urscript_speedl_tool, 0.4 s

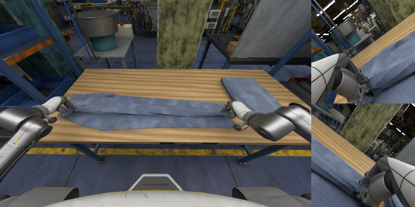R 389 484 350, 0 94 35, 0 -35 94, 0, tips 17 40 134, 25 54 136, 7 54 136, -11 52 132. L -490 481 380, 0 94 34, 1 34 -94, 0, tips 18 -45 133, 26 -56 136, 5 -53 135, -11 -51 132. Base. Head 0 49. Camera 525, 0 75 66, 100 0 0

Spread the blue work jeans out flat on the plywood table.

speedl(in_tool([0.000, -0.014, 0.015, 0.31, 0.00, 0.00]), a=5) # right
rq_move(255) # right
set_thumb([0.000, 0.000, 0.000]) # right
set_index([0.000, 0.000, 0.000]) # right
set_middle([0.000, 0.000, 0.000]) # right
set_ring([0.000, 0.000, 0.000]) # right
speedl(in_tool([0.001, 0.010, 0.021, -0.31, 0.00, 0.00]), a=5) # left
rq_move(255) # left
set_thumb([0.000, 0.000, 0.000]) # left
set_index([0.000, 0.000, 0.000]) # left
set_middle([0.000, 0.000, 0.000]) # left
set_ring([0.000, 0.000, 0.000]) # left
set_base([0.000, 0.000, 0.000])
set_head([0.00, 0.00])
